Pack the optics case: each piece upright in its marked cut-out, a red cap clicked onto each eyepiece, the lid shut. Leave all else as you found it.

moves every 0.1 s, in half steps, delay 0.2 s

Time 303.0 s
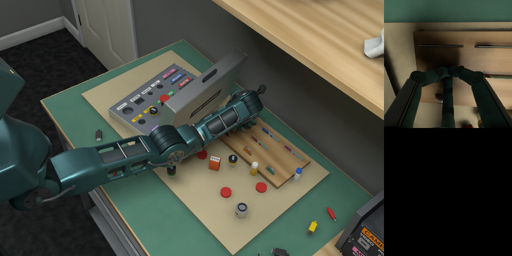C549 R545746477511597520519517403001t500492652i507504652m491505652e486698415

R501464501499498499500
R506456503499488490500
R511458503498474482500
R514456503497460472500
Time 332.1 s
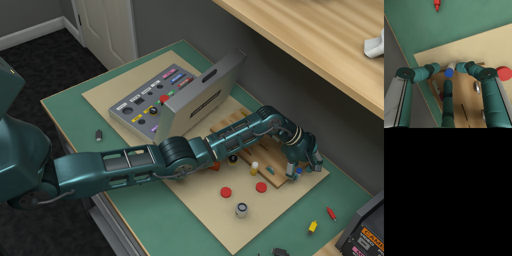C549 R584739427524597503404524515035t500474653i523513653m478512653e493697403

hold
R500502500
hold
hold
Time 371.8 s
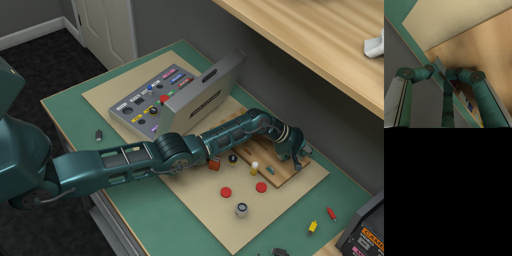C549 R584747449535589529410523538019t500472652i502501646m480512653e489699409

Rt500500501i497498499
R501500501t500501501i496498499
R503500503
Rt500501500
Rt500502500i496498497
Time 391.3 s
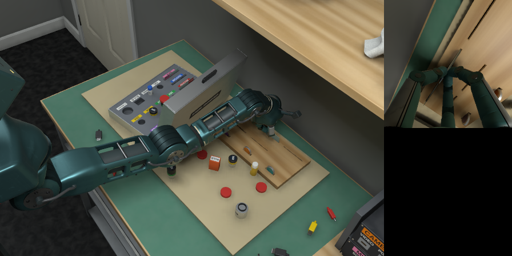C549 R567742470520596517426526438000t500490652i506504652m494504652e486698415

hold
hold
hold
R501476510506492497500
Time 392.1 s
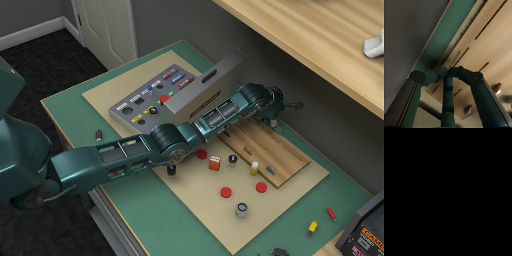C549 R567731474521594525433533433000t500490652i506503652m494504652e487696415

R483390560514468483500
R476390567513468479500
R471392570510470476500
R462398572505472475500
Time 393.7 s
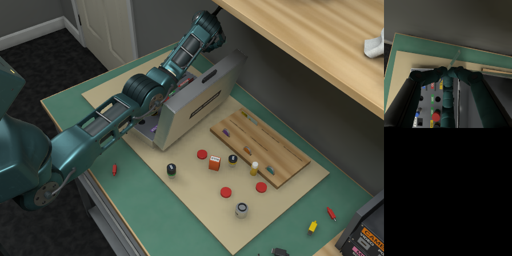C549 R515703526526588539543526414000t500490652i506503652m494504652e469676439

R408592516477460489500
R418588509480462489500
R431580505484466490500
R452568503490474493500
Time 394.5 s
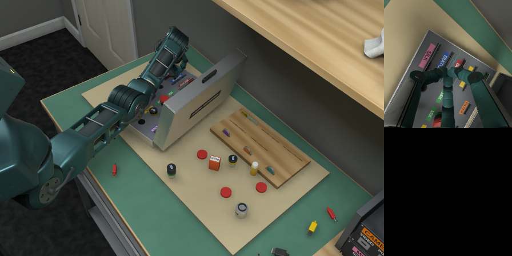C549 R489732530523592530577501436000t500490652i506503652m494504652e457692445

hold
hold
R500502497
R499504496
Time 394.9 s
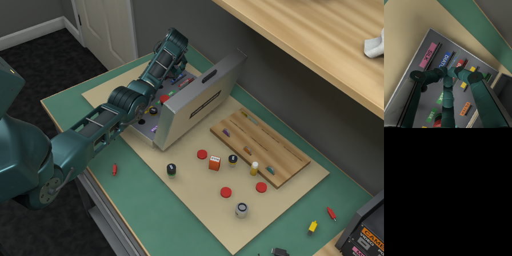C549 R489733530523593530577501436000t500490652i506503652m494504652e457692445

R497506494
R497506494
R496512496
R499514499
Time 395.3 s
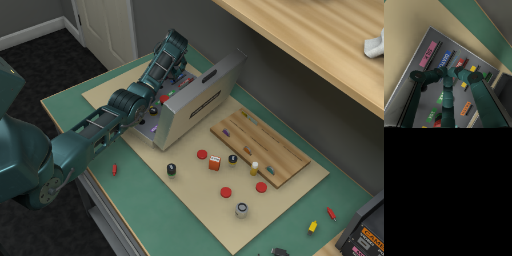C549 R489734529523592530577501436000t500490652i506503652m494504652e457695445

R500516500
R501518501
R501520501
R501516501
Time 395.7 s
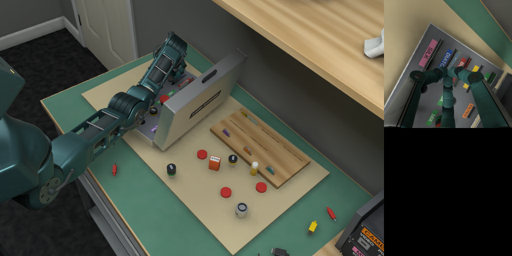C549 R489737529523593530577501436000t500490652i506503652m494504652e457697444

R500512500
hold
hold
R497504497
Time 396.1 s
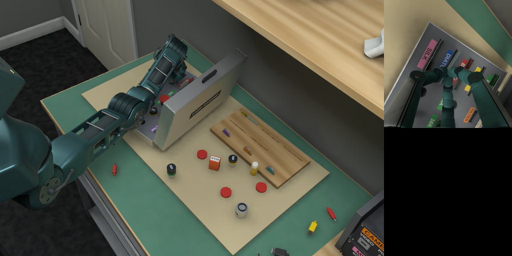C549 R489738530523592531577502436000t500490652i506504652m494503651e457697444

R497502494
R496502493
R496504493
R496506496
R497510497
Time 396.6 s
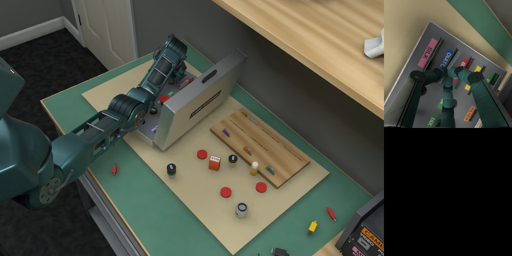C549 R488738529523592530577502436000t500490652i506504652m494503651e457699444

hold
R499508499
hold
hold
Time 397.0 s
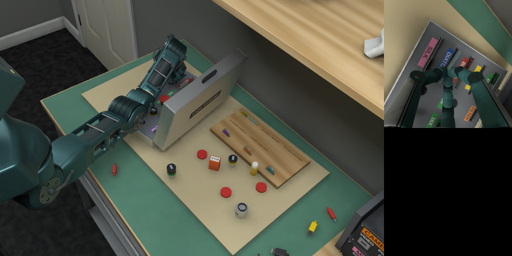C549 R488738529524592531577502436000t500490652i506504652m494503651e457699444

R500508500t500509495i489494493m510494494
R501506499t500507496i491495494m508495495
R501506499t500506497i493496495m506496496
R500506500497500503500t500505498i494496496m505497497
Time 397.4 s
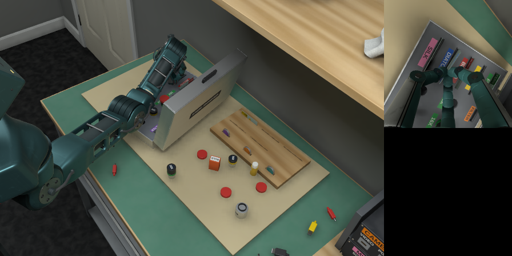C549 R489738529523592531577502436000t500490652i506504652m494503651e457698444

R501508501i494497497
R501508501496500504500t500505498m504498498
R501508501t500504498i495497497
R503506503497500503500
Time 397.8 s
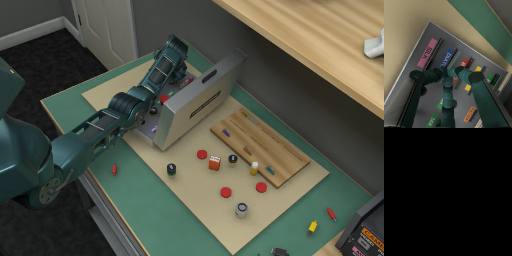C549 R489739529522593530577502436000t500490652i507504652m494503651e457695445

hold
Rm503498498
Ri495497498
hold
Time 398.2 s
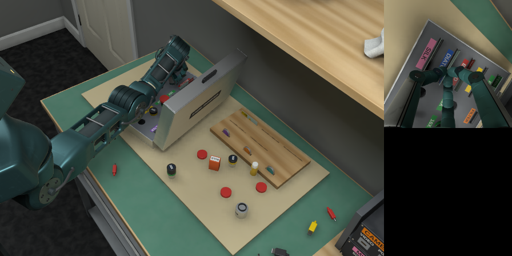C549 R489740530521594528577502436000t500490653i507504652m494504652e458690445

hold
Rt500502499i498499498m502499499
Rt500501500i500500499m501500500
Rt500499500i501501500m499500500
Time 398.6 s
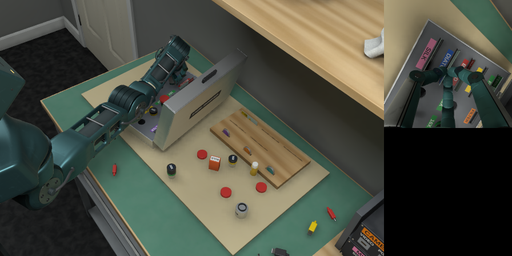C549 R489740530521594528577502436001t500489653i507504653m493504652e458690445

Rt500498500i501501500m498501500
Rt500498500i502501500m498501500
Rt500497500i503501500m497502500
Rt500492499i508505500m491505500
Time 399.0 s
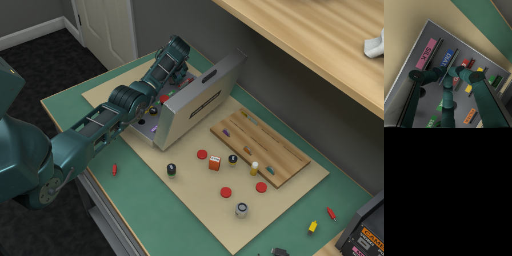C549 R489740530521594528577502436004t500487653i508505652m492504652e458691445

Rt500488500i512507500m487508501
Rt500489500i512507500m484509501
Rm485509502
Rm486508502
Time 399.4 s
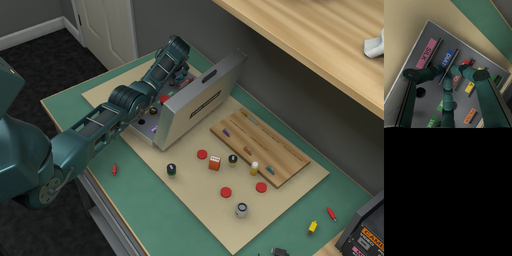C549 R489740530521594528577502436023t500477653i517510652m485508650e458690445

Rm488507503
Rm489506503
Rm490506504
R500496497m490506504
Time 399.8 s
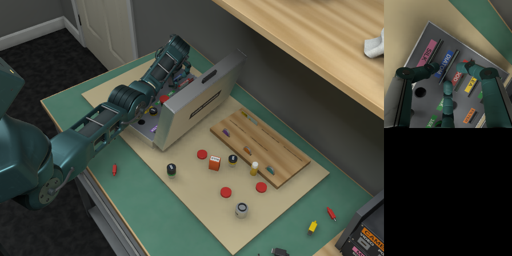C549 R489739530521594528577502436036t500473653i523513652m478513650e458690445

R500476497
R510454493499502504500m492505503
R524434487501506510500m500500501
R538416476504508516500m506496499
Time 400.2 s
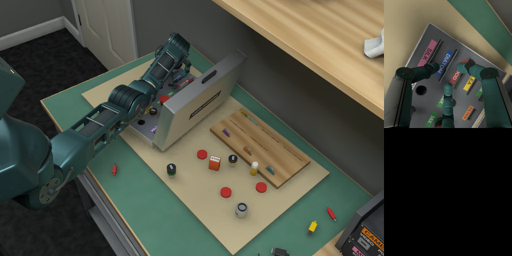C549 R490735529520594527577502436043t500473653i523513652m469518654e459688445

R548402463506510520500m508496498
R556392454510512521500
R560392447511512523500
R563396442516512524500
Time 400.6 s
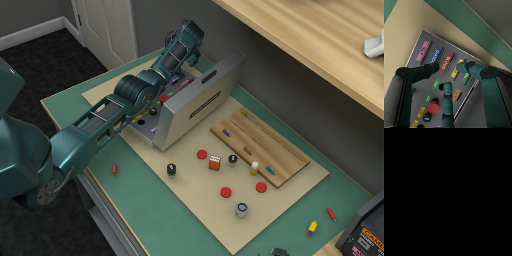C549 R499715523510595531571515431038t500473653i523513652m475514653e467677441

R565396437516512524500
R566404430517514522500
R567406426517516522500
R570426417516516521500
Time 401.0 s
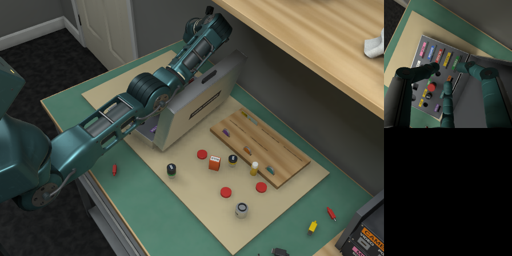C549 R511694510498591541561534428038t500473653i523513652m476514652e478667431

R574440408514516520500
R574472399509516514500
R573504395499514507500
R563538396489512503500
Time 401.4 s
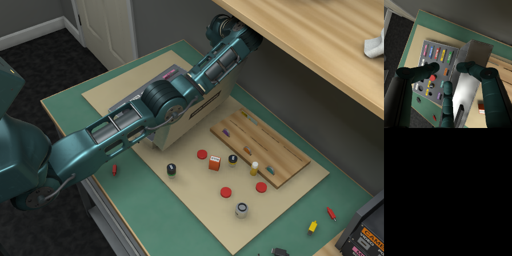C549 R526681492492586550547548426038t500473653i523513652m476514652e488666417

R553560401484512502500
R546576402482510499500
R542584404480510494500
R537586408479510493500
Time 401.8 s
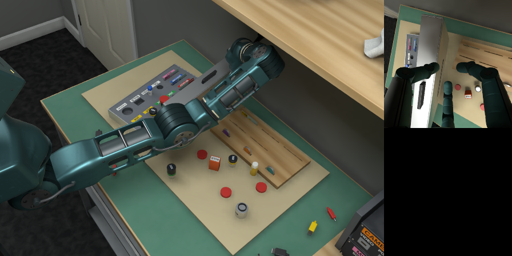C549 R538692471495590543540541418038t500473653i523513652m476514652e494676407

R533590409477510492500
R532590411477510492500
R530594412477510492500
R528590415479510490500
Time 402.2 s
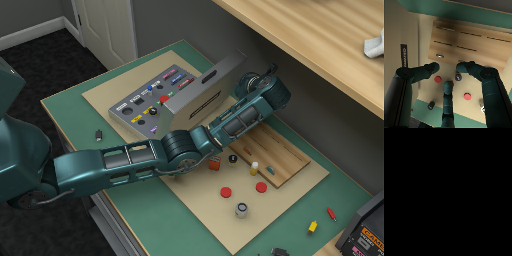C549 R545711452503596529535526410038t500473653i523513652m476514652e495691400

R525586423480510489500
R518574439483508492500
R511560460489506494500
R507540479494504497500
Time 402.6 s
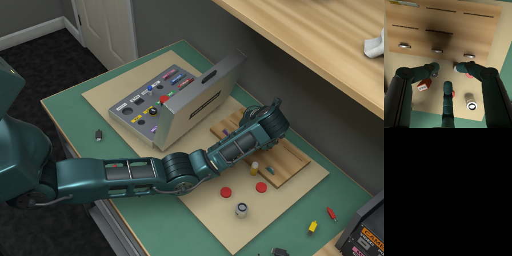C549 R551728435510598516530512405038t500473653i523513652m476514652e494704394

hold
hold
hold
R499500501
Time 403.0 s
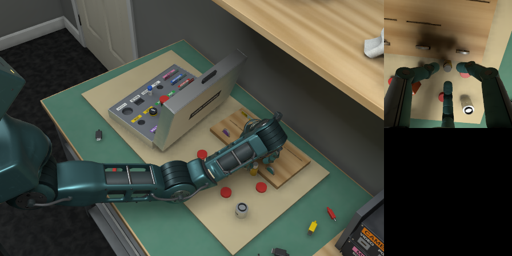C549 R552733432512598513529509405038t500473653i523513652m476514652e493707393

hold
R500504500
R501506501499500499500
R501514501
R500520503
R499526501
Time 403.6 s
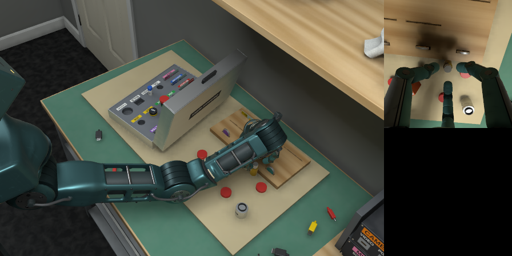C549 R552734433512598512529508405038t500473653i523513652m476514652e492708393

R500526500
R500528500
R500526500
R500522500
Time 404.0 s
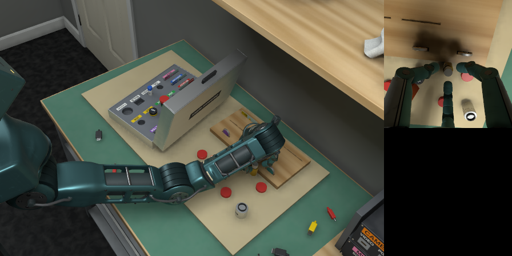C549 R552740433512598512529508405038t500473653i523513652m476514652e491711393

R500514500
R500508500
hold
hold
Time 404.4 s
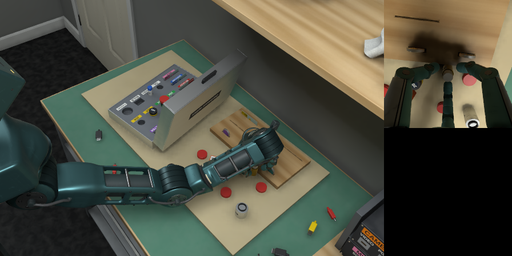C549 R552744433512598512529508405038t500473653i523513652m476514652e491712393

hold
Rt500506500i496498500m504498500
hold
Rt500506500i496498500m504498500
Rt500506500i496498500m504498500
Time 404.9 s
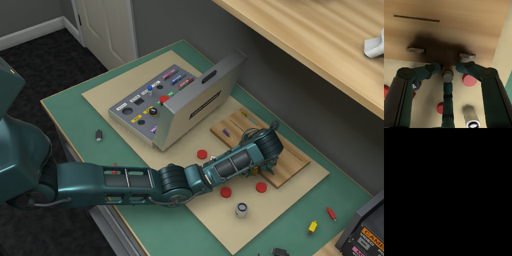C549 R552744433512598512529508405031t500477653i521512652m478513652e490712393

Rt500506500i496498500m504498500
Rt500506500i496498500m504498500
Rt500506500i496498500m504498500
Rt500501500i499500500m501500500
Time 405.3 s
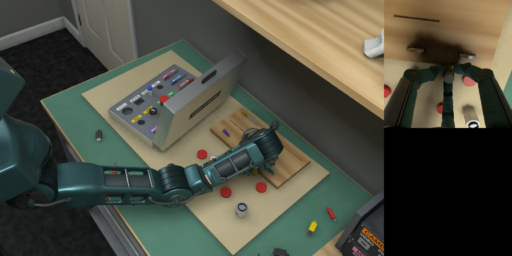C549 R552744433512598512529508405020t500484653i517510653m482510653e490712393

Rt500504497i495497497m505497497
Rt500508495i490494494m510494494
Rt500511494i487493493m513493493
hold
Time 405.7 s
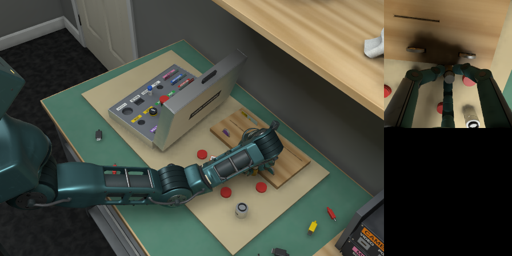C549 R552744433512598512529508405018t500486652i515509652m483510652e491712393

R499490501501498501500t500509496
R499470504
R496448513506494503500
R489432526510488507500
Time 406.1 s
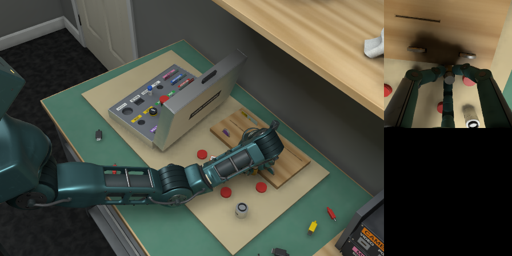C549 R552741433512598513529509405017t500486652i515509652m484509652e491711393

R483416540516484510500
R479402552518482513500
R474396561520482511500
R469394565521482510500
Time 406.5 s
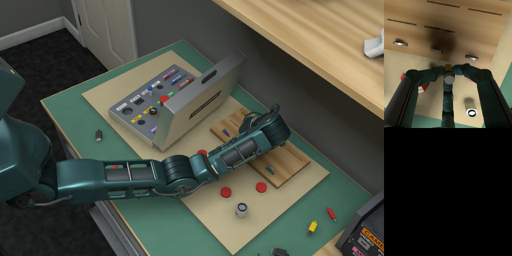C549 R549725441504597523538520410017t500486652i515509652m484509652e495699395

R467396565521482510500
R464396568521482510500
R461400571521484507500
R457404575523484505500
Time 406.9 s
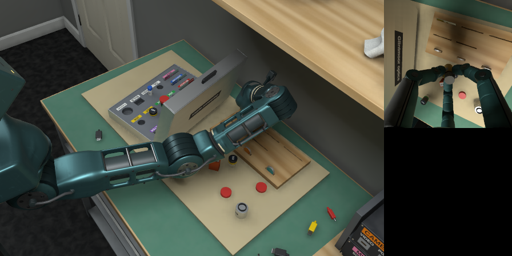C549 R542703455493593537547535419017t500486652i515509652m484509652e497683400

R454410578521484504500
R448418584521486504500
R438432588518484504500
R431454592514482503500
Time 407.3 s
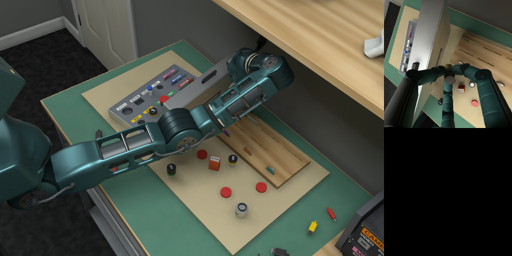C549 R532684471486586549554548431017t500486652i515509652m484509652e494669406

R423482595507482499500
R419514594499482493500
R416542588490480490500
R419560583487482487500
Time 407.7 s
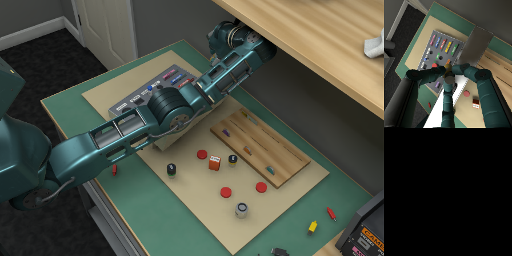C549 R516680490480584551562551441017t500486652i515509652m484509652e488666418

R421572574483484486500
R423580567480486486500
R424582563479488485500
R424590560480490483500
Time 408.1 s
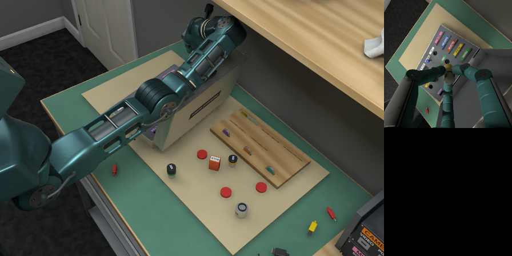C549 R500694506482591538574538444017t500486652i515509652m484509652e478670431

R423592556481492485500
R425596550483492483500
R431594544486494483500
R438588534489496483500
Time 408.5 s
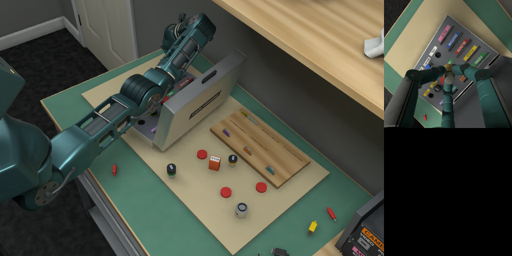C549 R484713517491597525581521445017t500486652i515509652m484509652e466678441

R454578524491498486500
R470564516496498490500i488494494
R486542509497500494500
R494518503
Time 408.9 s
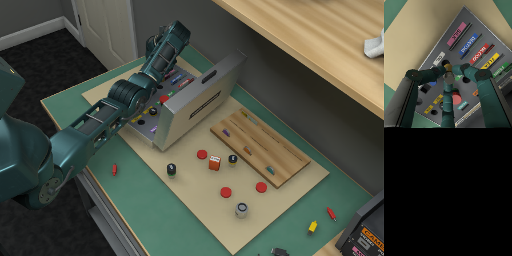C549 R475730522500598518583509446017t500486652i515509652m484509652e457687446

Ri488495494
R500500497
hold
Ri488495494
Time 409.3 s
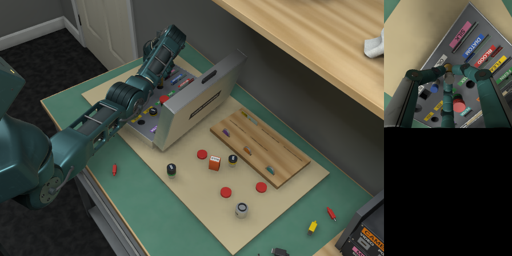C549 R474732523501599517583508445017t500486652i515509652m484509652e456689446

Ri488495495
R500500500i488495495
R499504499499500499500i488495494
R499506499i488495494
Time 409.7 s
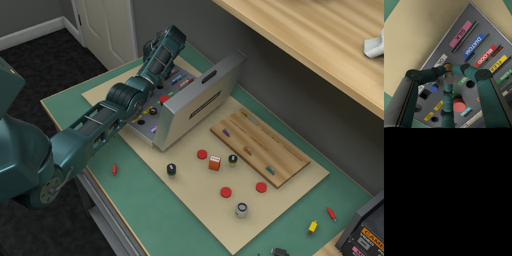C549 R474732523501599517583508445017t500486652i515509652m484509652e457689446

R497508497497500500500i488495494
R499508499i488495494
R497510500i488495494
R500512500i488495494
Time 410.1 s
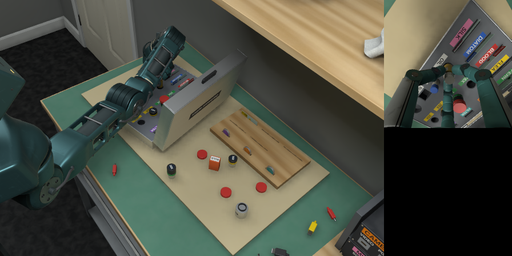C549 R473734522502599516583507445017t500486652i515509652m484509652e456690446

R500516500i488495494
R500518500i488495494
R500520500i488495494m513493494
R500516500i488495494m513493494
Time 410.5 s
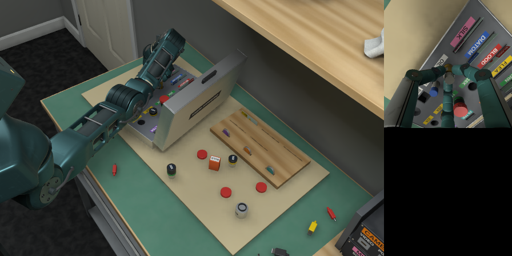C549 R473737522502599516583507445017t500486652i515509652m484509652e456691446

Ri488495494m513493494
Ri488495494
Ri488495494
Ri488495494
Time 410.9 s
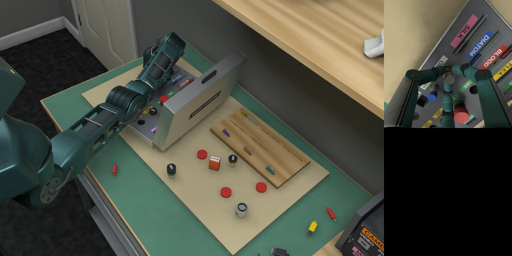C549 R473739522502599516583507445019t500485653i516509652m483510652e456692446

Rt500504498i494497497m506497497
Rt500501500i499500500m501500500
Rt500499500i501500500m499500500
Rt500498500i501501500m499501500
Rt500498499i502501499m498501499
Rt500497500i502501500m498501500
Rt500497500i503502500m497502500
Rt500495500i502501500m499501500
hold
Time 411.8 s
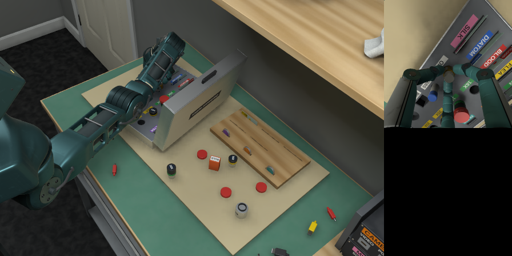C549 R473739522502599516583507445024t500482652i518510652m481511652e456692446

Rt500497500
hold
hold
R500494500
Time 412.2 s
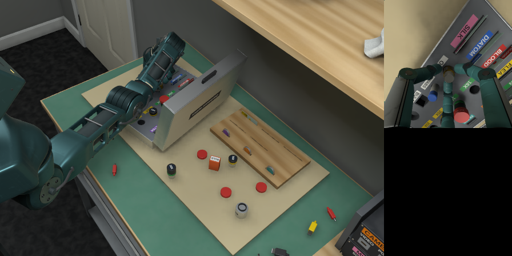C549 R473739522502599516583507445029t500478652i519511652m480512652e456692446

R500484500
R500474500
R500472500
R500472500
R499472499
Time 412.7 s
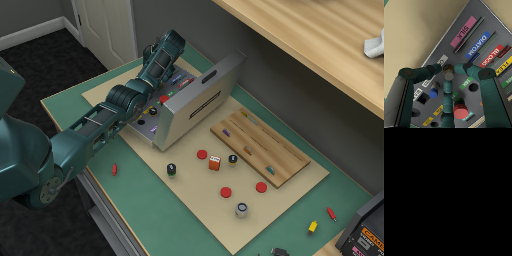C549 R473735522502599516583507445029t500477652i519511652m480512652e456690446

R499478499
R500490500
hold
hold
